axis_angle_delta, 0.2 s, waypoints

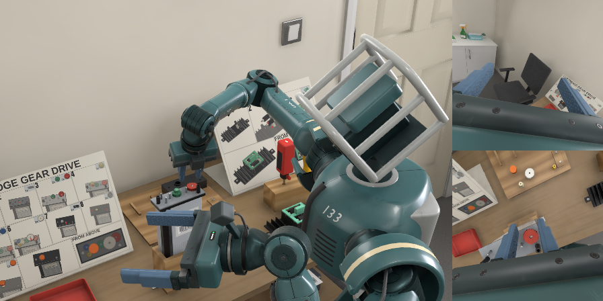R 378 -346 294, 10 -34 -93, -97 -25 -1, 33. L 474 295 598, 95 -30 -11, -30 -95 7, 110. Base. Camera 430 1009 1184, -9 -85 -52, -99 11 0

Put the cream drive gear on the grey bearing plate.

right position: 0.9 -3.3 0.1; rotation: -0.12 -0.02 0.99 9.2
left position: 0.0 0.0 0.0
base: 0.0 0.0 0.0
